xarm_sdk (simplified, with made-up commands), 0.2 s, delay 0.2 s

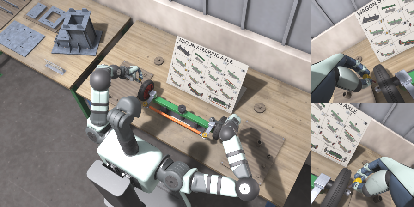R 448 -260 182, 5 34 -94, 98 -18 -1, 7, tips 12 27 104, 20 46 105, 6 49 105, -9 36 47. L 449 261 180, 5 -33 -94, -98 -18 1, 8, tips 13 -28 105, 20 -47 105, 6 -50 105, -8 -36 47. Base. Camera -306 -552 1743, 37 36 -86, 55 -83 -11
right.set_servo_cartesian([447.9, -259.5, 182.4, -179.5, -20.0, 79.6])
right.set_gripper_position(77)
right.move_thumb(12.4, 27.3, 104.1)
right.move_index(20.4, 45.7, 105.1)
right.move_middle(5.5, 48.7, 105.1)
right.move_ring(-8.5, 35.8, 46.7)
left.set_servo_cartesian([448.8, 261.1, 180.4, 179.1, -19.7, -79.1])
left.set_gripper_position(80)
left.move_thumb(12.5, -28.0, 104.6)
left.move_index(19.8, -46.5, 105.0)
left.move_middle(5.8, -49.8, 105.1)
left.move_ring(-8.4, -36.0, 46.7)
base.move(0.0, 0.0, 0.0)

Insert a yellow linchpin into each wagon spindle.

right.set_servo_cartesian([448.0, -258.9, 182.4, -179.5, -20.0, 79.6])
right.set_gripper_position(0)
right.move_thumb(12.4, 36.5, 101.3)
right.move_index(19.6, 42.5, 104.1)
right.move_middle(5.1, 42.4, 102.2)
right.move_ring(-8.5, 35.4, 47.0)
left.set_servo_cartesian([442.5, 260.9, 178.7, 180.1, -15.7, -79.4])
left.set_gripper_position(0)
left.move_thumb(13.4, -37.6, 101.3)
left.move_index(18.8, -42.2, 103.2)
left.move_middle(5.5, -44.7, 103.0)
left.move_ring(-8.4, -35.6, 47.0)
